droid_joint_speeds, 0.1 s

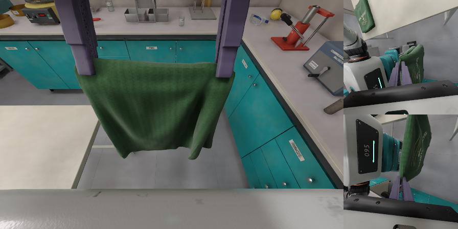R joints 124 22 -97 81 -31 113 -20, 328 -87 1214, -50 1 -86, 86 -2 -50, 7. L joints 129 27 -105 83 -30 116 -30, 333 141 1216, -50 2 -86, 86 -3 -50, 7. Torso joints 386. Base. Head 0 55. Camera 144 0 1344, 57 0 -82, 0 -100 0

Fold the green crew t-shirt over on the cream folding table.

[0.00, 0.00, 0.00, 0.01, 0.00, 0.00, 0.01, 0.94, 0.00, 0.00, 0.00, 0.01, 0.00, 0.00, 0.01, 0.95, 0.000, 0.146, 0.000, 0.00, 0.00, 0.00]
